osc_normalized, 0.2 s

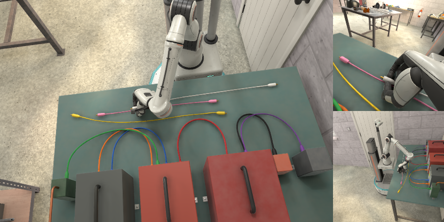R 386 -352 798, 6 -41 -91, -99 -13 0, 2, tips 25 48 154, 26 81 155, 9 61 99, -14 57 89, -30 57 80. Base. Camera 963 -173 2021, -40 -1 -92, 13 99 -7

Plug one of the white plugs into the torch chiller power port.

[0.000, 0.000, 0.000, 0.000, 0.000, 0.000, 1.00, 0.001, 0.009, -0.003, 0.001, -0.008, -0.002, 0.000, 0.000, -0.013, 0.001, 0.006, -0.016, -0.002, 0.003, -0.009, 0.000, 0.000, 0.000]
